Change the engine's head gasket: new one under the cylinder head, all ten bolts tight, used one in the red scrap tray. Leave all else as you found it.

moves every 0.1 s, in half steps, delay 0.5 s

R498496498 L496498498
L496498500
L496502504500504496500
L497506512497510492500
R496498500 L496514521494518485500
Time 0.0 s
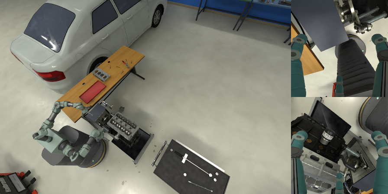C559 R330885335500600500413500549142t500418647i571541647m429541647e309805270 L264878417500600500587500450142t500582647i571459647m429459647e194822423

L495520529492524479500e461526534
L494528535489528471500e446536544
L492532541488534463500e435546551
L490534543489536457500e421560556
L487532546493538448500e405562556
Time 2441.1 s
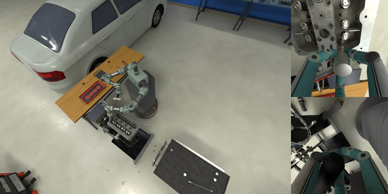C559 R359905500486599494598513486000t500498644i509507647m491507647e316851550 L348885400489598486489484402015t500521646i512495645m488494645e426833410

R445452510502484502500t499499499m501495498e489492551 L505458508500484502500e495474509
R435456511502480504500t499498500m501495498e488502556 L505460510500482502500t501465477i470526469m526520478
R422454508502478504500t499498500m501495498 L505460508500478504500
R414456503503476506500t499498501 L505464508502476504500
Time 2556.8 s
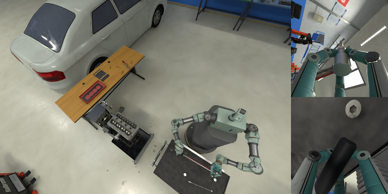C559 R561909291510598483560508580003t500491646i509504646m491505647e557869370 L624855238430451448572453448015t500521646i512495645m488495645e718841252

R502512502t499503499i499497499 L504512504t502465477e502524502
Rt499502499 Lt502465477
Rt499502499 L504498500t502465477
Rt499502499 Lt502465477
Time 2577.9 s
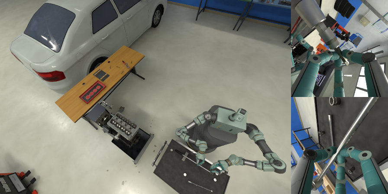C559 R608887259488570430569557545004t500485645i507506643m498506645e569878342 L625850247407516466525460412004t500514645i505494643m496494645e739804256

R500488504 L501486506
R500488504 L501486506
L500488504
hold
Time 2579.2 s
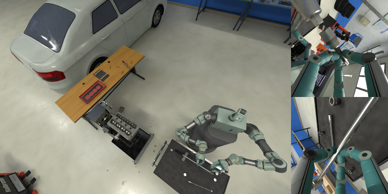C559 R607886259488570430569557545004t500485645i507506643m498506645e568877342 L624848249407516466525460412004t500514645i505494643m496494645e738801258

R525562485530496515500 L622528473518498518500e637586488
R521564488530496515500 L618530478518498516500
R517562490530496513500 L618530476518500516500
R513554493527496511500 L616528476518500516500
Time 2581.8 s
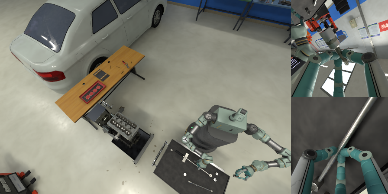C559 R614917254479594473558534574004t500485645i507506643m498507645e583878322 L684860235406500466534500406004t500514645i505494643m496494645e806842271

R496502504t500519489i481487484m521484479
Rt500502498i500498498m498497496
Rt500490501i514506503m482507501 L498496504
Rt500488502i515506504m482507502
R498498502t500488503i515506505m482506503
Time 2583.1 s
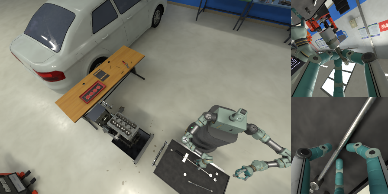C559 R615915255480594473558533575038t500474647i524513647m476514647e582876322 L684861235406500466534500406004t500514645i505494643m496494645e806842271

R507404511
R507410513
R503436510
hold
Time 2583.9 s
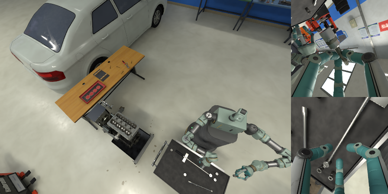C559 R617891258479594473558534574036t500474647i523513647m477513646e578856318 L684861235406500466534500406004t500514645i505494643m496494645e806842271

R500496502
hold
hold
R490490499495488509500t500498500i501501500m498501500
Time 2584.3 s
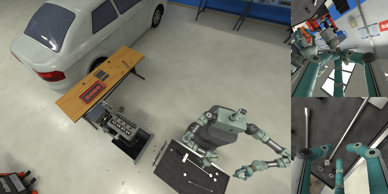C559 R617889258480594474558533575036t500474647i523513647m477513646e578852318 L684861235406500466534500406004t500514645i505494643m496494645e806842271

R478486498490478519500
R470482497487468528500
R468482497487468530500
R467480495487468530500
R467480495487468528500e488524519
R465480496485468528500e485530526
R465480496485466528500
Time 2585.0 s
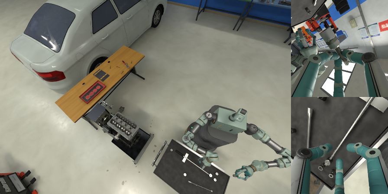C559 R615887257476592469549539578039t500473647i524514647m476514646e577853319 L684861235406500466534500406004t500514645i505494643m496494645e806842271

R467480495485466530500
R467482495487468530500
R468484497487468530500
R465484496487468528500
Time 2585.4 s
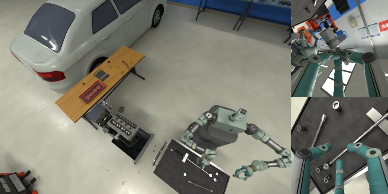C559 R609884256468584457526552582040t500472647i524514647m476514647e574856323 L684861235406500466534500406004t500514645i505494643m496494645e806842271

R465482496485468528500
R465482496485468528500
R466482498485468530500
R466482498485466530500e480530556
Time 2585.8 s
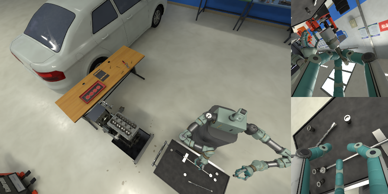C559 R603881254464574443500561579040t500472647i524514647m475514647e572864328 L684861235406500466534500406004t500514645i505494643m496494645e806842271

R465482496487466530500
R465480496485466530500
R469480495485466530500
R476482499485466530500
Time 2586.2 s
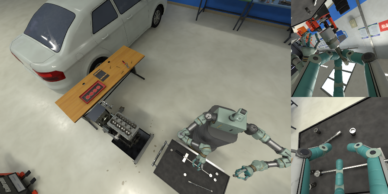C559 R598878252465564432478565573040t500472647i524514647m475514647e570870334 L684861235406500466534500406004t500514645i505494643m496494645e806842271

R486482503485466530500
R499482508485466530500
R509484511485466530500
R515484512487466530500
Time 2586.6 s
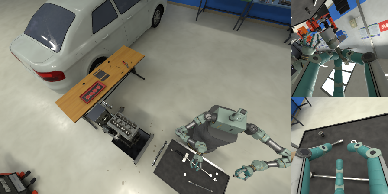C559 R591875251470551419450563559040t500472647i524514647m475514647e565873347 L684861235406500466534500406004t500514645i505494643m496494645e806842271

R518486514487466530500e481480550
R518484516485466530500e479460548
R518484516485466528500e477448549
R518484514485466528500e479448544
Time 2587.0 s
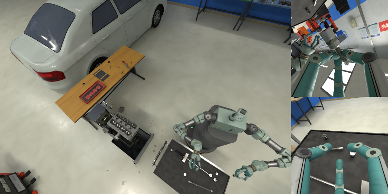C559 R589872251478541411431558544040t500472647i524514647m475514647e562873355 L684860235406500466534500406004t500514645i505494643m496494645e806842271

R520484514487466528500e481436534
R519484512487466530500e481424530
R518484514487466530500e485418526
R516484514487466530500e488424523
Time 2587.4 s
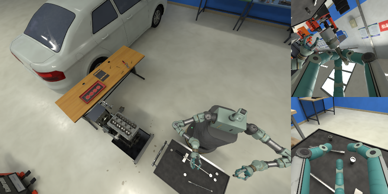C559 R592870252490530405415546524040t500472647i524514647m475514647e559870363 L684861235406500466534500406004t500514645i505494643m496494645e805842270

R518486514487466528500e492436519
R518484514487466528500e495450515
R519486512487466528500e497460508
R517484512487468528500e499472506
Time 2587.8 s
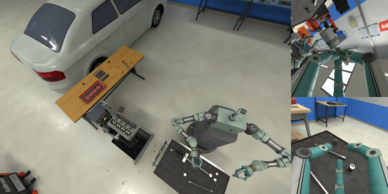C559 R596867254507521402404530500040t500472647i524514647m475514647e554855372 L684861235406500466534500406004t500514645i505494643m496494645e805842270

R513490509490478519500e498482502
R507492507495488511500e500492500
R502496504
hold
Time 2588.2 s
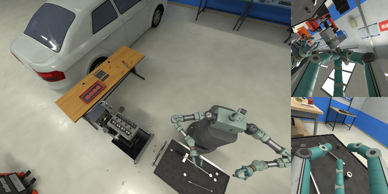C559 R599864256521516404403514481040t500472647i524514647m475514647e553847375 L684860235406500466534500406004t500514645i505494643m496494645e805842270

hold
hold
hold
hold
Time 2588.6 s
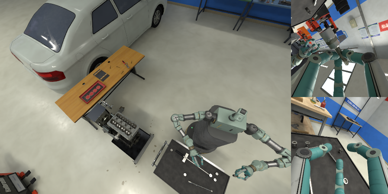C559 R602863258533514407406500467040t500472647i524514647m475514647e553843376 L684861235406500466534500406004t500514645i505494643m496494645e805842270

R504496502
hold
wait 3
B500497497
R500498502 B500491493
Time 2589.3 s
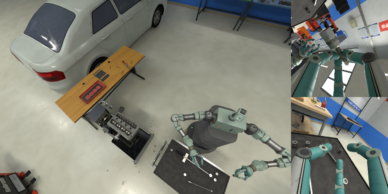C559 R602863258533514407406500466040t500472647i524514647m475514647e553843376 L684861235406500466534500406004t500514645i505494643m496494645e805842270

B499484487
L494496505500500500500 B499477481
B498470475
B498464470
L496496504 B497458465
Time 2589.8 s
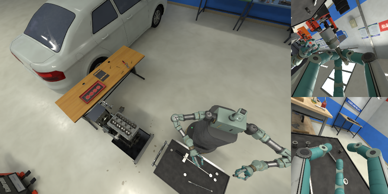C559 R602863258533514407406500466040t500472647i524514647m475514647e553843376 L683861235406500466534500406004t500514645i505494643m496494645e805842270

B497452460
B496447455
B496442451
B495437447
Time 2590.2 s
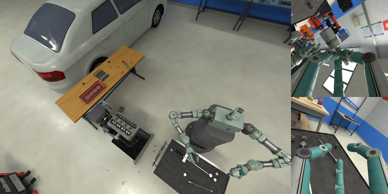C559 R589863266529514405404500471040t500472647i524514647m475514647e546843387 L670861239404500471529500404004t500514645i505494643m496494645e793842269

B495433445
B494430442
B494428439
B493425437
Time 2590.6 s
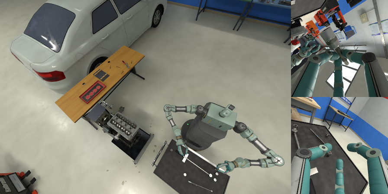C559 R558863290517514402401500483040t500472647i524514647m475514647e529843420 L635861254401500483517500401004t500514645i505494643m496494645e756842268

B493424435
B493422435
B493422434
R502496502 B493422435
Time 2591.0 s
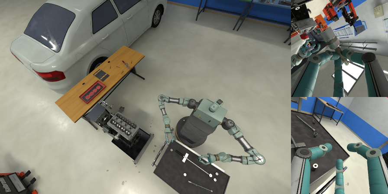C559 R528863320504514401400500496040t500472647i524514647m475514647e518843448 L600861274400500496504500400004t500514645i505494643m496494645e726842271

B493423435
B493425437
B493427439
B494430441
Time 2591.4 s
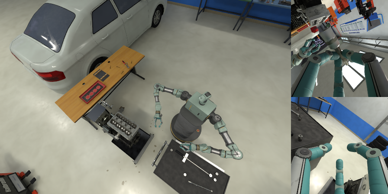C559 R496863366486514402401500514040t500472647i524514647m475514647e508843494 L558861308401500514486500401004t500514645i505494643m496494645e682842282

B495433444
B495437447
B495441451
B496446455
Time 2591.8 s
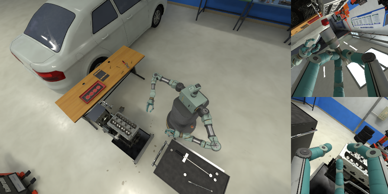C559 R472863417469514406405500531040t500472647i524514647m475514647e506843540 L522861349405500531469500405004t500514645i505494643m496494645e640842301

B497452460
B497457464
B497463469
B498470474
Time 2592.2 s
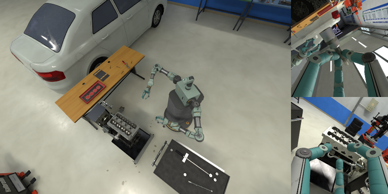C559 R457863470453514413412500547040t500472647i524514647m475514647e514843590 L495861394412500547453500412004t500514645i505494643m496494645e600842330

B499477480
B499483486
B500490492
B501496496
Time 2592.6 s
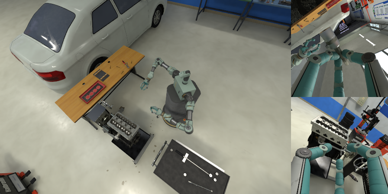C559 R453863501445514418417500556040t500472647i524514647m475514647e520843610 L484860422417500556444500417004t500514645i505494643m496494645e585842344

B505498495
B510496491
B517493484
B523489477
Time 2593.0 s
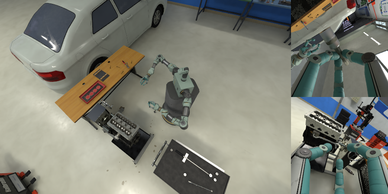C559 R453863520440514421421500561040t500472647i524514647m475514647e526843625 L478860439420500561439500420004t500514645i505494643m496494645e574842356

B529486471
B535483465
B540481460
B545479455
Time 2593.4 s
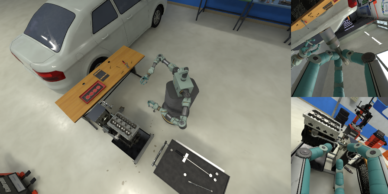C559 R452862523438514422422500562040t500472647i524514647m475514647e526843627 L476860442421499562438500421004t500514645i505494643m496494645e569842357

B549476451
B553474446
B556472443
B559471440
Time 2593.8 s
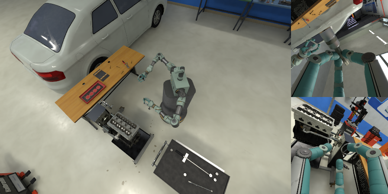C559 R440863540432514428428500569040t500472647i524514647m475514647e523843639 L457861457427500569431500427004t500514645i505494643m496494645e539842366

B561469438
B562468436
B563468436
B563468436
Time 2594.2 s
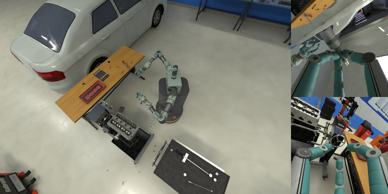C559 R428863564424514437436500577040t500472647i524514647m475514647e523843650 L435861479436500577423500436004t500514645i505494643m496494645e509842377

B563469436
B562469437
B560470439
B557471442
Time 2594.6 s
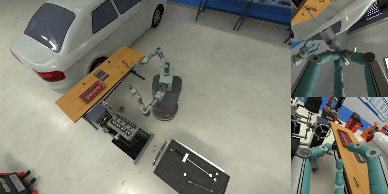C559 R416863600414514451450500587040t500472647i524514647m475514647e524843669 L408861515450500587413500450004t500514645i505494643m496494645e465842402

B554473445
B551475449
B547477453
B542480458
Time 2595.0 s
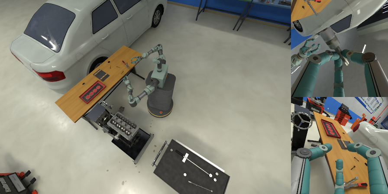C559 R410863639407514467466500594040t500472647i524514647m475514647e528843688 L387861558466500594406500466004t500514645i505494643m496494645e423842436

B537483463
B531485468
B526488474
B519491480
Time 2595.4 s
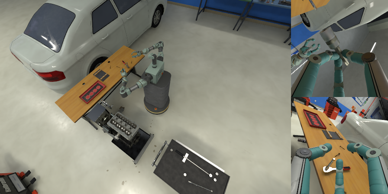C559 R411863678402514483483500598040t500472647i524514647m475514647e537843707 L375861601483500598402500483004t500514645i505494643m496494645e386842479

B513494487
B507497493
hold
hold
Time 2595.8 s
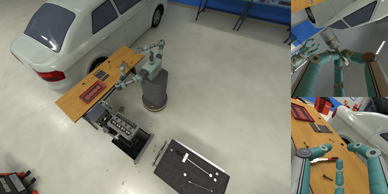C559 R414863698401514492492500600040t500472647i524514647m475514647e541843714 L371861625492500600400500492004t500514645i505494643m496494645e374842498

hold
hold
hold
hold
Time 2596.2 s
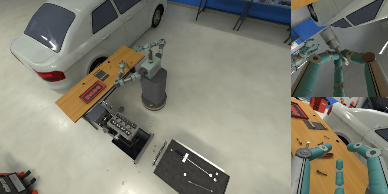C559 R416863708401514496496500600040t500472647i524514647m475514647e544843718 L370861636496500600400500496004t500514645i505494643m496494645e368842509

hold
hold
R489526475e476522504 L510506535
R475556454500500502500e453536509 L516516575
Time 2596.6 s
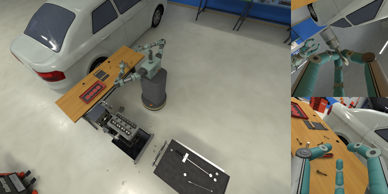C559 R416863707401514496496500600040t500472647i524514647m475514647e544843718 L370860635496500600400500496004t500514645i505494643m496494645e367842509

R461582436e435548513 L521528608502500498500
R459584434498500504500e429556509 L520532615
R461584432498500504500e426566504 L522530610502500498500
R462582428501500506500e428572500 L525524608
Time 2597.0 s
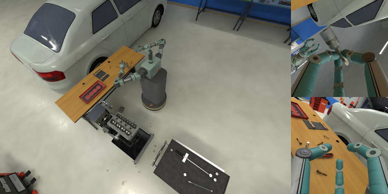C559 R416863707401514496496500600040t500472647i524514647m475514647e544843718 L370861636496500600400500496004t500514645i505494643m496494645e367842509

R464580427 L525524606
R462582430500500504500 L523526602502500500500
R461584436 L515532571
R460584442500498502500 L508534535
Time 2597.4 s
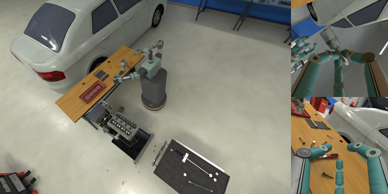C559 R409876697401513496496500600040t500472647i524514647m475514647e535850720 L373866654496499600400501496004t500514645i505494643m496494645e362843527

R461584456 L503536506e504530518
R460586468500500502500 L502532496e503524508
R460586484 L504522496
R461582492
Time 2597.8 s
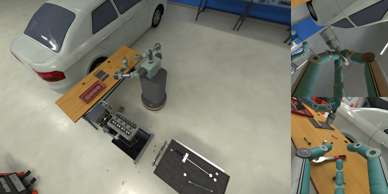C559 R402893684401510496496500600040t500472647i524514647m475514647e519866718 L377871674496498600400501496004t500514645i505494643m496494645e360848551

R474556497
R488528497
hold
L502496498
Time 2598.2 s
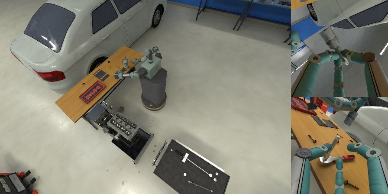C559 R394908678400509495495500600040t500472647i524514647m475514647e511879713 L377877675496498600400501496004t500514645i505494643m496494645e360852553

hold
R500496500 L500498498
R488498499 L500506498
R476500499 L500516498
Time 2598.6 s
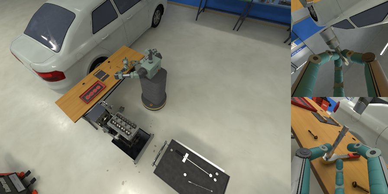C559 R391916678400509496496500600040t500472647i524514647m475514647e508884711 L377878675496498600400501496004t500514645i505494643m496494645e360853553

R465502496 L498524498
R464502498 L498526496
R463502496 L498526496
R464500498 L498522496
R467500495 L500516498
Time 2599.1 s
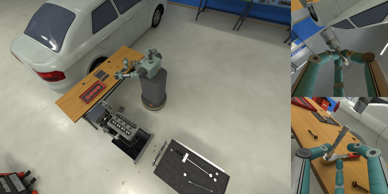C559 R390916678400509496496500600040t500472647i524514647m475514647e506885710 L377879675496498600400501496004t500514645i505494643m496494645e360854553

R474500499
R478500498
R480498498
hold
